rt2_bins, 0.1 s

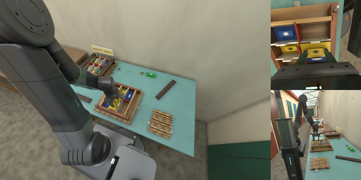R 114 -296 91, 0 0 -100, -1 100 0, 59. Base. Head -68 56. Camera -144 -68 710, 21 -52 -83, -93 -37 0

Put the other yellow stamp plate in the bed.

0 128 128 126 128 128 128 141 128 128 128 128 128
